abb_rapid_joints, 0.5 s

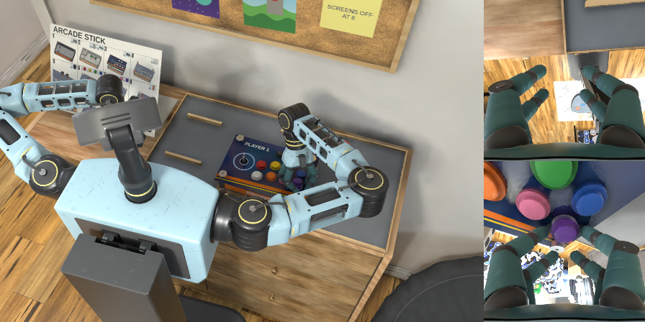R joints 87 62 -96 111 94 -107 109, 362 -306 95, -38 -22 -90, 51 -86 0, 39, tips 18 -27 131, 19 28 131, -19 16 129, -19 -16 129. L joints 112 69 -105 137 -80 88 -33, 333 213 161, 0 0 -100, -17 -98 0, 44, tips 18 30 131, 19 -30 132, -19 -30 131, -19 30 131. Torso joints 807. Base. Camera -392 -354 1227, 57 17 -81, 26 -96 -1
T_ROB_R: MoveAbsJ [87.0,62.2,-95.7,110.7,93.9,-107.2,109.1], vmax, fine, tool0;
T_ROB_R: g_MoveTo 38.9;
T_ROB_R: Set_thumb [18.5,-27.1,130.6];
T_ROB_R: Set_index [18.6,28.0,131.0];
T_ROB_R: Set_middle [-18.6,15.8,128.5];
T_ROB_R: Set_ring [-18.6,-15.9,128.6];
T_ROB_L: MoveAbsJ [112.4,69.1,-105.0,137.5,-80.3,88.3,-32.7], vmax, fine, tool0;
T_ROB_L: g_MoveTo 44.5;
T_ROB_L: Set_thumb [18.5,30.3,131.2];
T_ROB_L: Set_index [18.6,-30.4,131.5];
T_ROB_L: Set_middle [-18.6,-30.2,131.3];
T_ROB_L: Set_ring [-18.6,30.3,130.8];
Set_torso [807.2];
Set_base [0.0,0.0,0.0];

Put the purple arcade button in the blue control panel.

T_ROB_R: MoveAbsJ [87.8,62.6,-95.0,111.4,94.8,-108.3,109.5], vmax, fine, tool0;
T_ROB_R: g_MoveTo 28.9;
T_ROB_R: Set_thumb [18.5,-19.9,131.1];
T_ROB_R: Set_index [18.6,19.7,131.0];
T_ROB_R: Set_middle [-18.6,18.2,131.0];
T_ROB_R: Set_ring [-18.6,-17.9,131.1];
T_ROB_L: g_MoveTo 44.9;
T_ROB_L: Set_thumb [18.5,30.5,131.2];
T_ROB_L: Set_index [18.6,-30.7,131.5];
T_ROB_L: Set_middle [-18.6,-30.5,131.3];
T_ROB_L: Set_ring [-18.6,30.6,130.9];
Set_base [0.0,-0.1,0.0];
